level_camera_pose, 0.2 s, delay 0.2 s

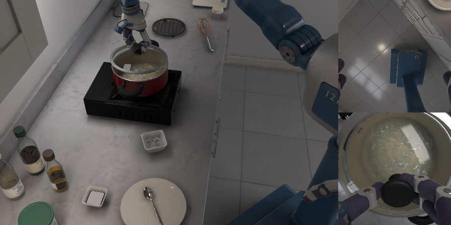R -107 676 1018, 10 99 3, -81 7 59, 20, tips 0 -20 144, 12 13 145, -12 20 145. L 276 491 241, 0 100 0, -56 0 83, 126, tips 0 75 145, 12 -74 147, -12 -74 147. Camera 935, 0 70 71, 100 0 0
R473669505510599503419507559020t500500500i500500500m500500500 L569623310500600500444500583126t500500500i500500500m500500500

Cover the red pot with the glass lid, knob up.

R474669505510599503419507559001t500517493i500485495m500485494
